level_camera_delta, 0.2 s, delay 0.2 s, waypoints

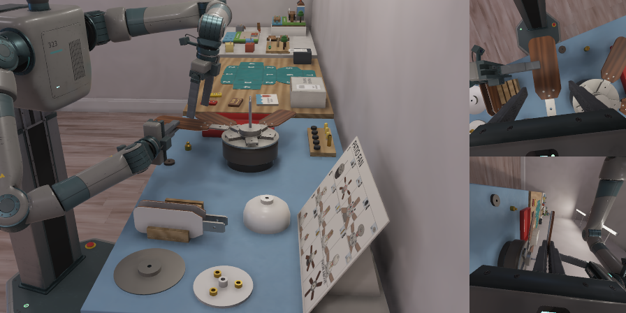R -199 560 1419, 31 0 95, 0 -100 0, 5. L -122 502 1421, -20 98 6, 31 0 95, 109. Base. Camera 771, -1 43 90, 100 1 0

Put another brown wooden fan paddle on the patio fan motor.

R500500500499500500495 L490545500500500500500 B500500500
